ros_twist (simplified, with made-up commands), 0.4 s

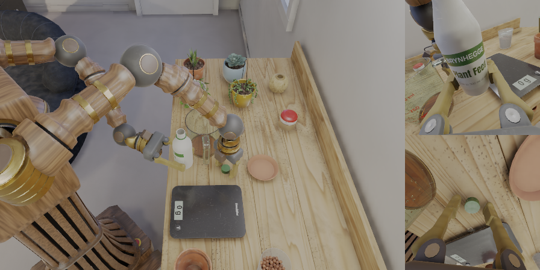R 511 -367 878, 0 0 -100, -5 -100 0, 47. L 400 -291 971, 37 -92 -8, -93 -37 0, 50. Camera 74 -686 1710, 45 44 -78, 70 -72 0

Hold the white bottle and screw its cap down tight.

right_twist: {linear: {x: -0.001, y: 0.000, z: 0.002}, angular: {x: 0.00, y: 0.01, z: 0.00}}
right_gripper: {position: 0.007}
left_twist: {linear: {x: 0.000, y: 0.000, z: 0.000}, angular: {x: 0.00, y: 0.00, z: 0.00}}
left_gripper: {position: 0.045}
